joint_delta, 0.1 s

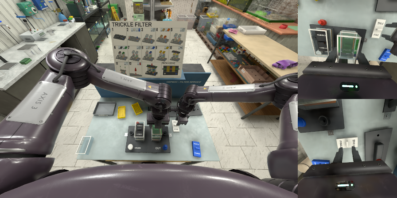R joints 93 42 -124 105 -58 -6 62, 426 -201 85, 0 0 -100, 100 -1 0, 28. L joints 97 2 -111 102 -69 3 8, 361 -47 161, -1 1 -100, -1 -100 -1, 58. Torso joints 870. Base. Head 0 52. Camera 132 -2 723, 61 0 -79, 0 -100 0

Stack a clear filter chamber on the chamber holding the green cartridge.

L491498493494506492496496 B500500500 E499500
